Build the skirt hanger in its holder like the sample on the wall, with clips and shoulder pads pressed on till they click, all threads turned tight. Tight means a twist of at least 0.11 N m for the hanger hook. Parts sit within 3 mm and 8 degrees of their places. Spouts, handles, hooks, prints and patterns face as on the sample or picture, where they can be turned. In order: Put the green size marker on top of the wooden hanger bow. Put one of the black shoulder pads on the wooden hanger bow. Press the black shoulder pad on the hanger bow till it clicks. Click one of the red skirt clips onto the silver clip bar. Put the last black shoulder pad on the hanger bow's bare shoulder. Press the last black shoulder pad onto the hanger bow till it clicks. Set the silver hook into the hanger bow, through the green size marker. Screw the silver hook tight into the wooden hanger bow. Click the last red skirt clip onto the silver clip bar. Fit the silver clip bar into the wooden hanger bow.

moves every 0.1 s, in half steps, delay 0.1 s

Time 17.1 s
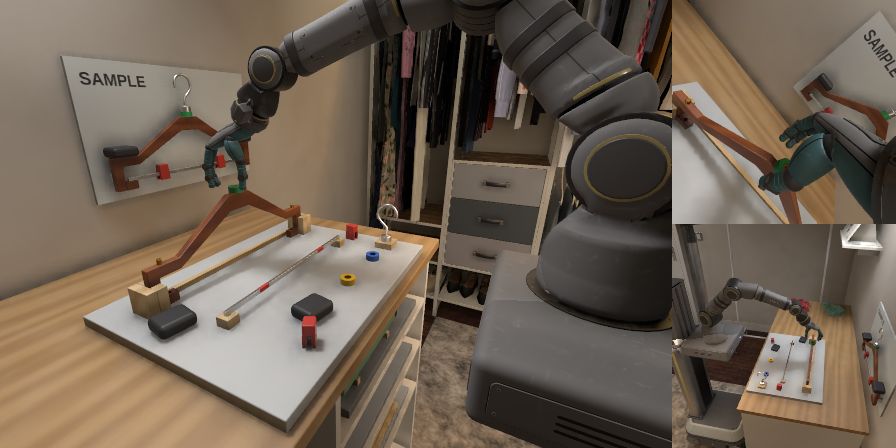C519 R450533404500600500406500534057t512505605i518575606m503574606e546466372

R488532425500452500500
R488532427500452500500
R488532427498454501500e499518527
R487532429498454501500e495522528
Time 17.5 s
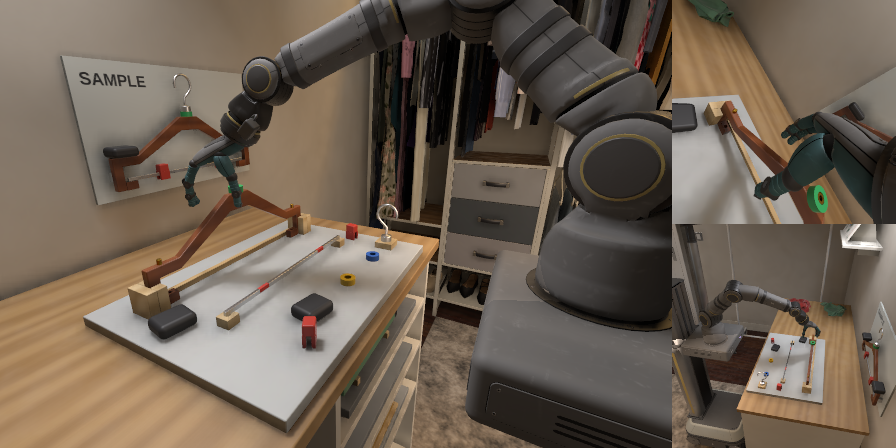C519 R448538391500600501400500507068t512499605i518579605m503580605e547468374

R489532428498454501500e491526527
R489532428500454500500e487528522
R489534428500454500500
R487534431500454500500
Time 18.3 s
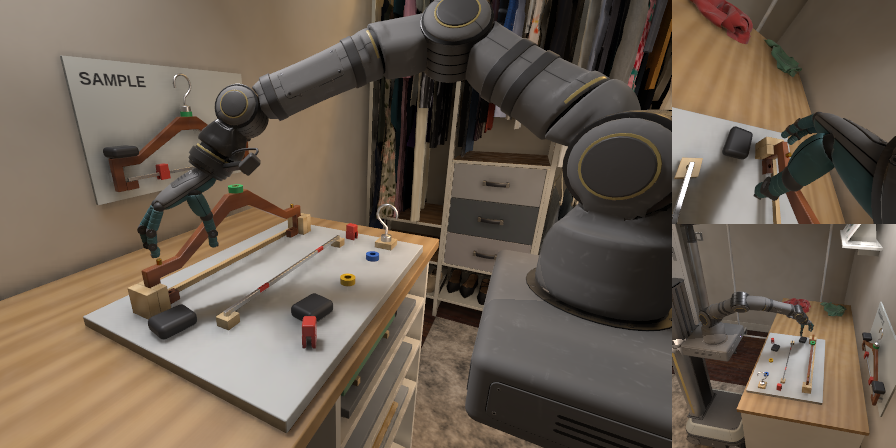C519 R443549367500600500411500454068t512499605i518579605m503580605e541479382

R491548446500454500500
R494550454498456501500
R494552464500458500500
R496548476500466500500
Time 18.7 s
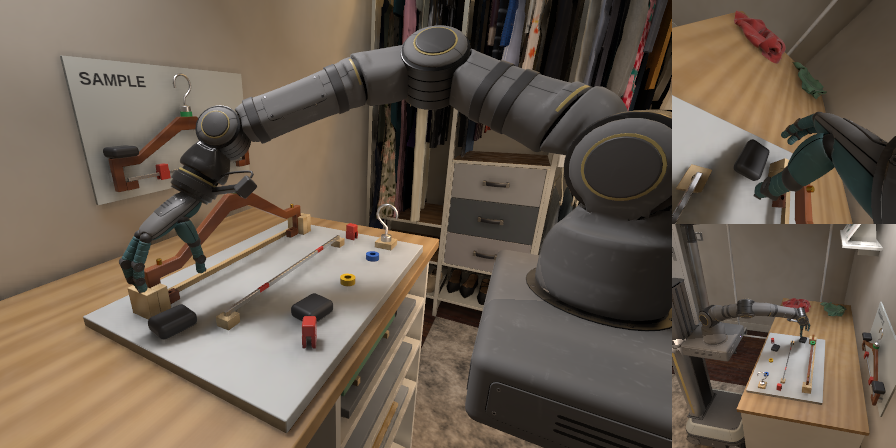C519 R442557358500600500427500432068t512499605i518579605m503580605e535488383

R499540488500474500500
R501526496
hold
R500504500500498500500
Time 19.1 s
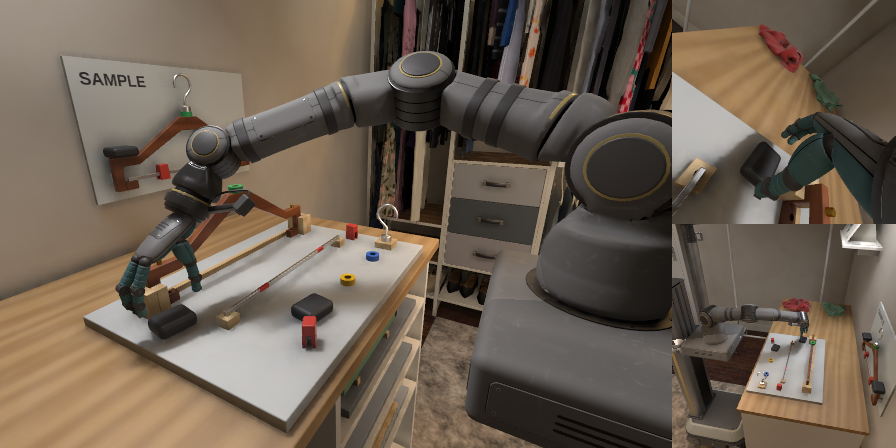C519 R442563356500600500437500422068t512499605i518579605m503580605e531496382

hold
hold
R501502502
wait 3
R500514500
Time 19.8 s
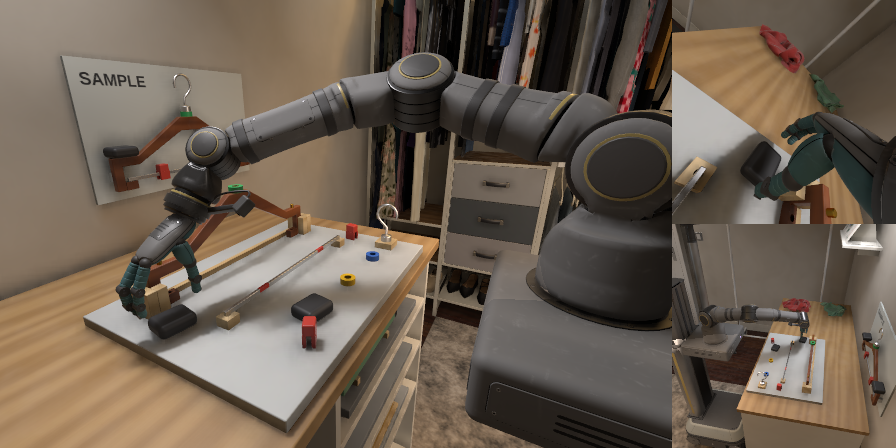C519 R442563356500600500438500422068t512499605i518579605m503580605e531496382

R500526500
R500536500
R500536500
R502534501500498500500
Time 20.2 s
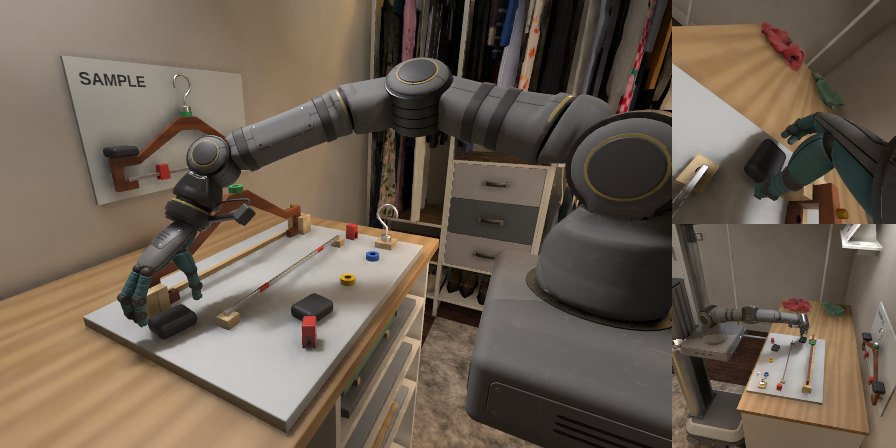C519 R441567356500600500438500422068t512499605i518579605m503580605e530498382

R501530502
R501522502
hold
hold
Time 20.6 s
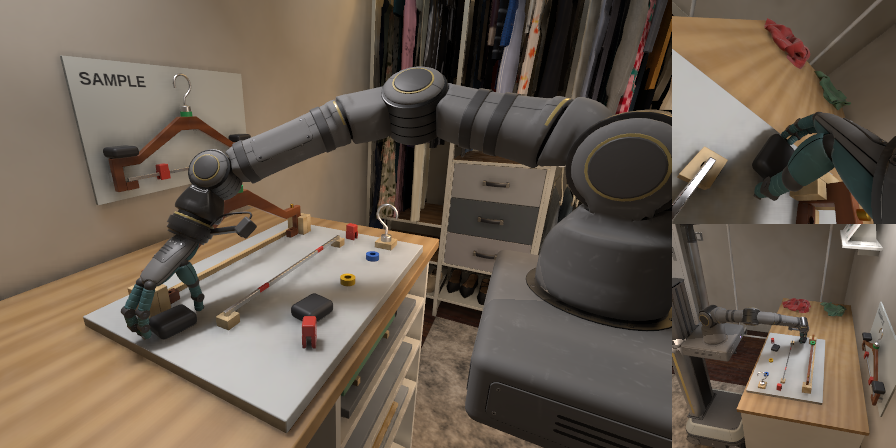C519 R441571356500600500438500421068t512499605i518579605m503580605e529501382

Ri500497500m501498500
Rt500503500i500495500m501495500
Ri500495500
Ri500495500m500495500
Rt500502500i500495500m500495500
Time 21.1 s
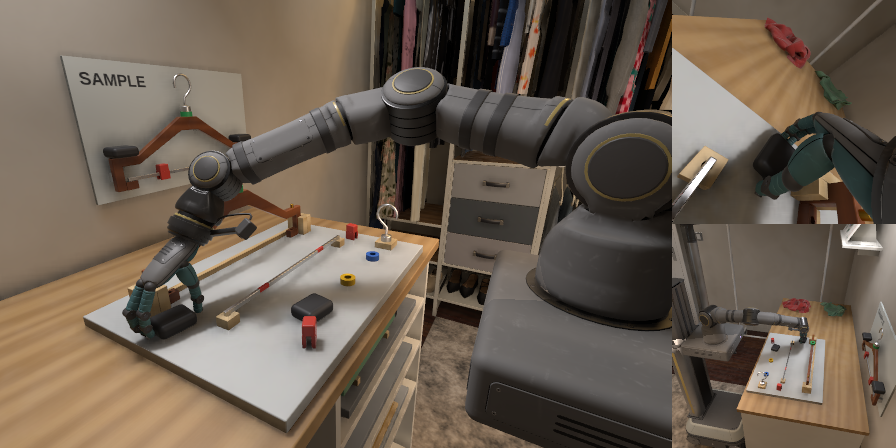C519 R441571356500600500438500421061t512501605i518575605m504575605e529501382

Rt500502500i500495500m500495500
Rt500502500i500495500m500495500
Rt500502500i500495500m500495500
Rt500498500i500499500m500495500
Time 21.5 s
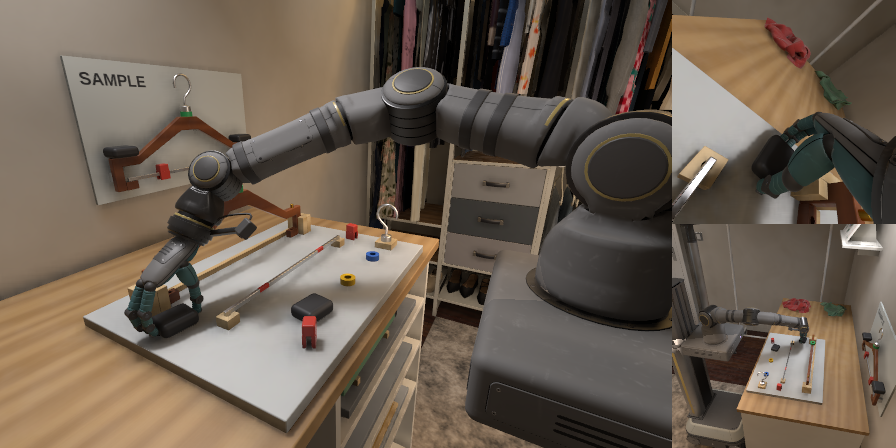C519 R441571356500600500438500421054t513503605i518570605m504570606e529501382

Rm500499500
Rt500504500i500498500
Rt501511500i500495499m500499499
Rt501512500i500493499m500497499
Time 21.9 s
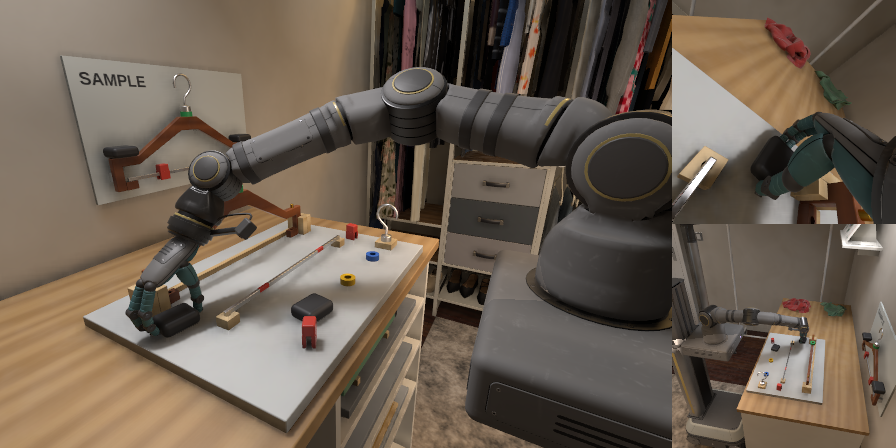C519 R441571356500600500438500421054t513502605i518568605m504569606e529501382

Rt500509500m500496499
Rt500510500i500492500m500494499
hold
hold
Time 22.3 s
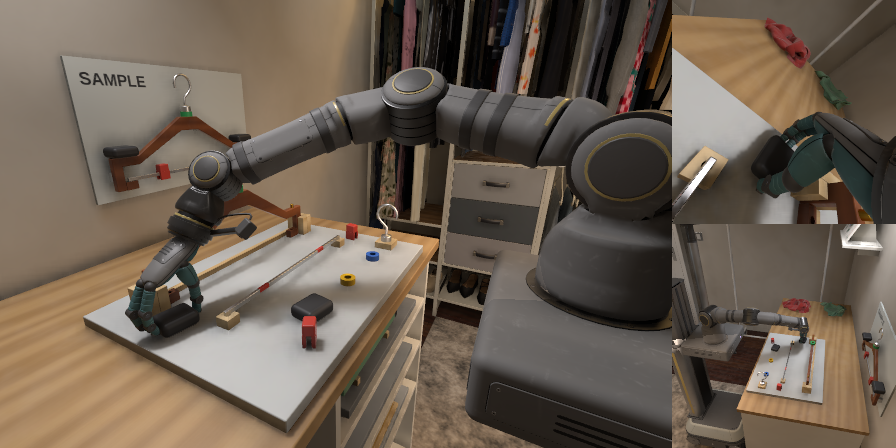C519 R441571356500600500438500421052t513503605i518567605m504568605e529501382

R505492495500506500500m500496499
R509482487500510500500
R515482479500514500500
R516492477501512502500
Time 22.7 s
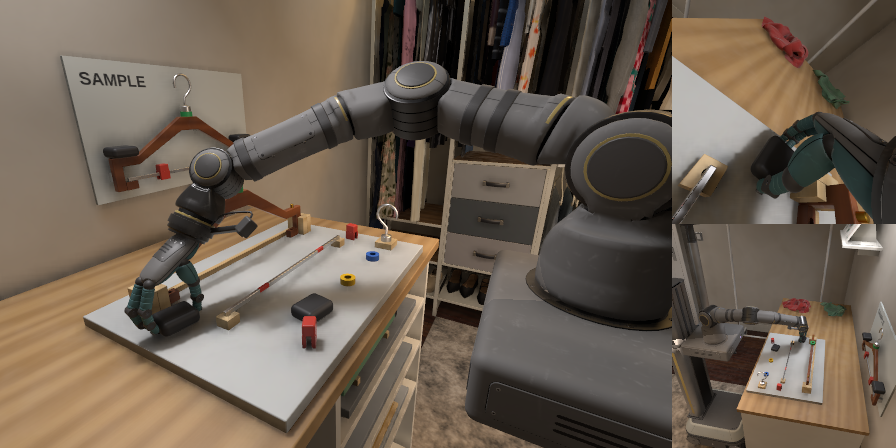C519 R442570354500600500436500424052t513503605i518567606m504568605e530499383

R514510482
R508520492498504501500
R503518497
hold
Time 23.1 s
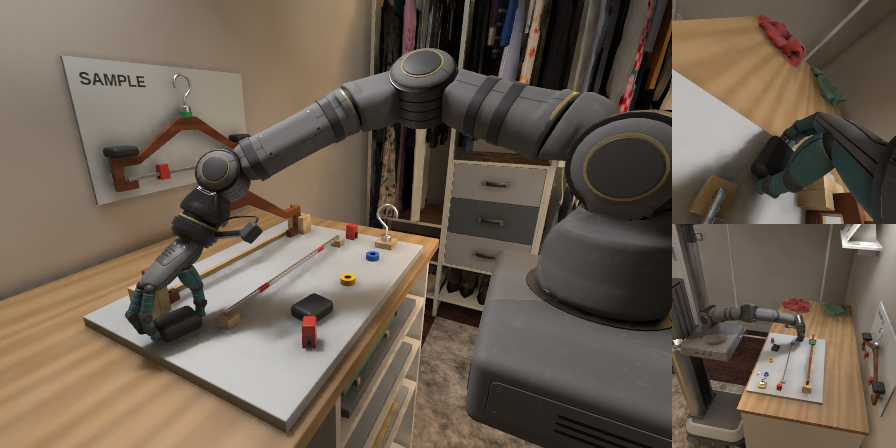C519 R444571351500600500432500427052t513503605i518567606m504568605e532495383

R500504500500500500500
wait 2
Rt500505500i500496500m500498500
Rt501500500i500499500m500499500
Rt500499500i500501500m500501500
